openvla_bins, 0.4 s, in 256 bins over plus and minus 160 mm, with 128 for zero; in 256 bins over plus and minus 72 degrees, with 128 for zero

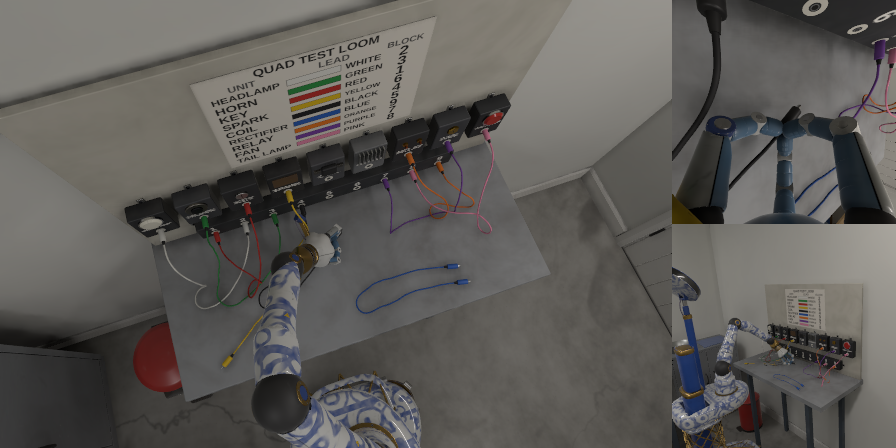R -5 41 1240, 41 -23 88, 91 14 -39, 2, tips 0 -10 132, 6 3 130, -8 6 133. Base. Camera 1225, 0 -32 -95

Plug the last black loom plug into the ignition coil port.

128 125 119 128 128 128 0 128 130 127 126 127 127 130 127 126 128 128 128
